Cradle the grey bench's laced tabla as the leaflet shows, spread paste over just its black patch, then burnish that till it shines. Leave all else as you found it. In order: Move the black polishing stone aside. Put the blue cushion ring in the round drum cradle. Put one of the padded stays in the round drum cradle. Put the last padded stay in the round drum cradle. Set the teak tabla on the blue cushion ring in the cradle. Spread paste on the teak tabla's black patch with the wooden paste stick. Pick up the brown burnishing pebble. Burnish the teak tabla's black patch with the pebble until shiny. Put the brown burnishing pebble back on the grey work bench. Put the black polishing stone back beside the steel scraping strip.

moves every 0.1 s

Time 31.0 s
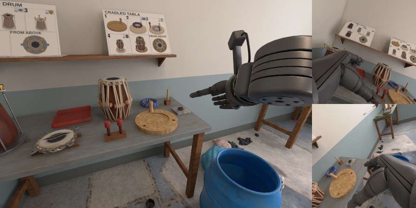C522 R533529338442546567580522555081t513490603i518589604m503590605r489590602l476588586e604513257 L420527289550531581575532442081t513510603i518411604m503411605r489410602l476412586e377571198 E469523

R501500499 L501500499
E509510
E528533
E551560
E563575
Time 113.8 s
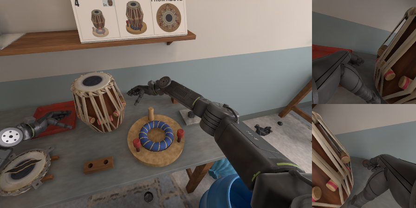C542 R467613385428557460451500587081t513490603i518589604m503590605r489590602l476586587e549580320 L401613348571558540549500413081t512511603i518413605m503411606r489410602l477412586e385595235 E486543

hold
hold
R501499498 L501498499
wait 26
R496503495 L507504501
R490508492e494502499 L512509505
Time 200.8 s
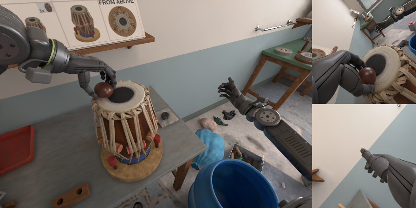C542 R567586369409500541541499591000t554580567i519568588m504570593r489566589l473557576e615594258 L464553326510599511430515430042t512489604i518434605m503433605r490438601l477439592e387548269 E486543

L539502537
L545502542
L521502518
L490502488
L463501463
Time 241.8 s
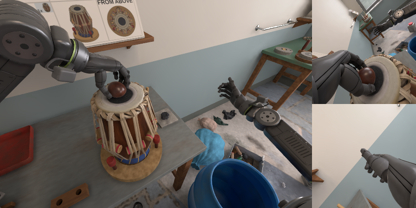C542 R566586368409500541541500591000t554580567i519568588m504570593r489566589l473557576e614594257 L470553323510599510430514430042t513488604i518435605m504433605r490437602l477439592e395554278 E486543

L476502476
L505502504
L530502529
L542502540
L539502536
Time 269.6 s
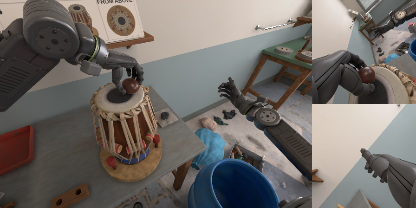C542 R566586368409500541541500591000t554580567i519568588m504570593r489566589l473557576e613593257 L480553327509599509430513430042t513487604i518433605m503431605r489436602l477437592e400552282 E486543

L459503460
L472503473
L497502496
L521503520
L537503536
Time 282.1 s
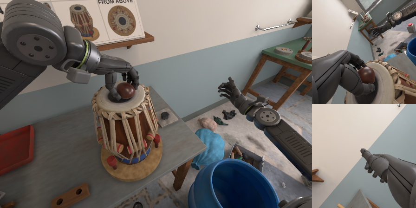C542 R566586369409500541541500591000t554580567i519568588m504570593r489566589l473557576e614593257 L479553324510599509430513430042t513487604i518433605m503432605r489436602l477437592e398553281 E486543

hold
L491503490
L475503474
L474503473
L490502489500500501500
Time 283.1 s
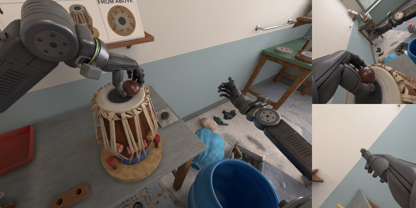C542 R566586369409500541541500591000t554580567i519568588m504570593r489566589l473557576e614593257 L482553326509599509430513430042t513487604i518433605m503432605r489436602l477437592e402552284 E486543

L471502471
L464502465
L472502473
L495502494
L521502519
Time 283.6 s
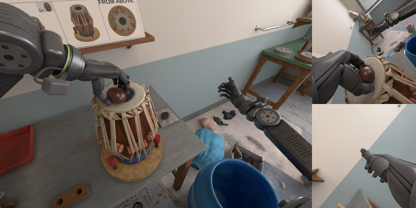C542 R566586369409500541541500591000t554580567i519568588m504570593r489566589l473557576e614593258 L474553318510599510430514430042t513487604i518433605m503431605r489436602l477437592e393553277 E486543

L534502532
L533503531
L514503512
L486502485
L466502467
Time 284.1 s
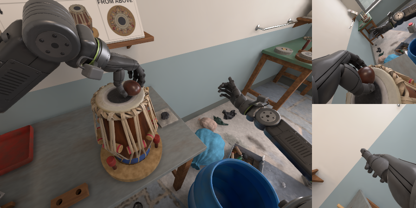C542 R566586368409500541541500591000t554580567i519568588m504570593r489566589l473557576e614593257 L482553326509599509430513430042t513487604i518433605m503431605r489436602l477437592e400552283 E486543

L459502460
L476502477
L507502506
L532502531
L545502543
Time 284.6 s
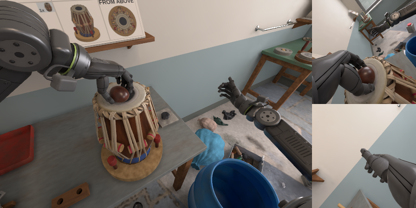C542 R567586369409500541541500591000t554580567i519568588m504570593r489566589l473557576e615593258 L477553321510599510430514430042t513487604i518433605m503432605r489436602l477437592e396553280 E486543

L531503528
L499502497
L469501469
L452501453501500499500
L464502465
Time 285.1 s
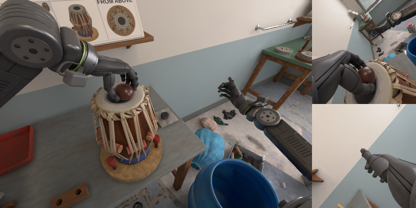C542 R566586368409500541541500591000t554580567i519568588m504570593r489566589l473557576e614593257 L476553320510599510430514430042t513487604i518433605m503431605r489436602l477437592e395553278 E486543

L495502494
L525502524
L543502541
L535503533
L510503508
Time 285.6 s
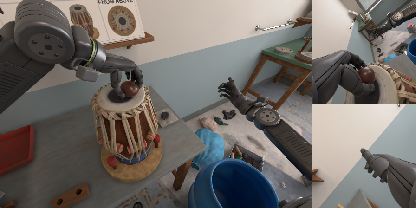C542 R566586369409500541541500591000t554580567i519568588m504570593r489566589l473557576e614593257 L482553326510599509430513430042t513487604i518433605m503432605r489436602l477437592e401552284 E486543

L482502481
L461501462
L464502465t502468490i498519496m501512498r502505499
L485502484
L512503510
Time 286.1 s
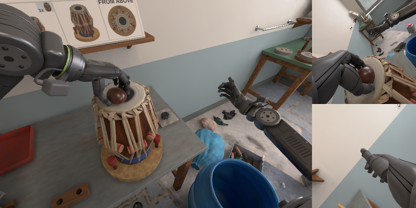C542 R566586369409500541541500591000t554580567i519568588m504570593r489566589l473557576e615593258 L474553317510599511430515430042t513487604i517433605m503431605r490436602l477437592e393554277 E486543

L533502531
L534503532
L518503517
L493502492
L470502471
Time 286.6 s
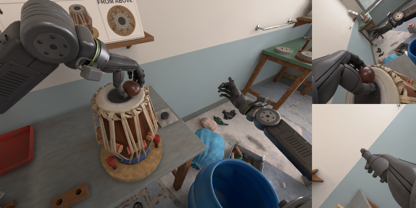C542 R566586368409500541541500591000t554580567i519568588m504570593r489566589l473557576e614593257 L482553325510599510430514430042t514487604i517433605m503432605r490436602l477437592e400552283 E486543

L466502466
L477502478
L501502501
L525502524
L533503531
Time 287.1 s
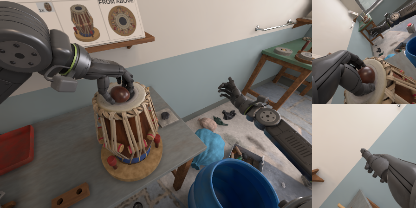C542 R566586369409500541541500591000t554580567i519568588m504570593r489566589l473557576e614593258 L477553321510599510430514430042t514487604i517433605m503432605r490437602l477437592e396553280 E486543

L524502522
L502502500
L477502476
L467502467
L472503473t500468490
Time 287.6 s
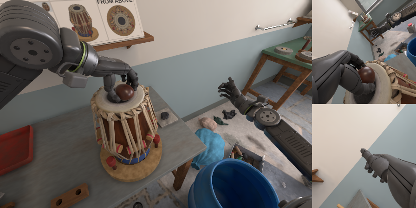C542 R566586368409500541541500591000t554580567i519568588m504570593r489566589l473557576e614593257 L477553320510599510430515430042t514487604i517433605m503432605r490436602l477437592e395553279 E486543

L494502494
L520502519
L531502530
L528502526
L507502506
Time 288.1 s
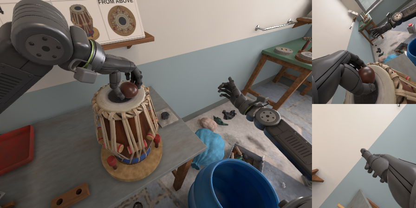C542 R566586369409500541541500591000t554580567i519568588m504570593r489566589l473557576e614593257 L482553325510599509430513430042t514487604i517433605m503432605r490437602l477437592e401552283 E486543

L481502481
L468502468t499467490r500504500
L470503470
L490502490
L517502516
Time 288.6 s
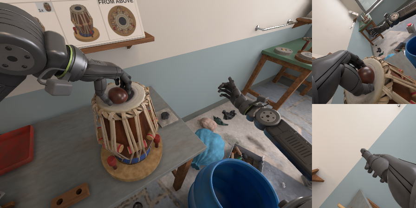C542 R566586369409500541541500591000t554580567i519568588m504570593r489566589l473557576e614593258 L475553318510599511430515430042t512487604i517433605m503431605r489435602l477437592e394554277 E486543

L530503529
L529503527
L509503508
L483502482
L469502469
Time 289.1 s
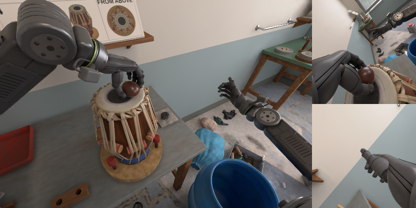C542 R566586368409500541541500591000t554580567i519568588m504570593r489566589l473557576e613593257 L481553324510599510430514430042t511487604i517433605m503431605r489435602l477437592e399553282 E486543

L469502470
L489502489
L516502515
L530503529
L529503527t503467490i500518497r501506499
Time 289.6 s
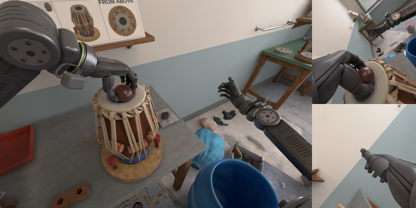C542 R566586369409500541541500591000t554580567i519568588m504570593r489566589l473557576e614593258 L479553322510599510430514430042t511487604i517434605m503431605r489436602l477437592e398553282 E486543

L511503509
L488502487
L478502478
L481502482
hold
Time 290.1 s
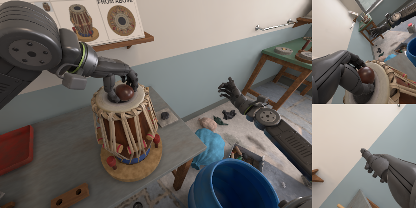C542 R566586368409500541541500591000t554580567i519568588m504570593r489566589l473557576e614593257 L478553321510599511430515430042t512487604i517433605m503431605r489436602l477437592e396553280 E486543

hold
hold
hold
L492502491
L481502479499500501500
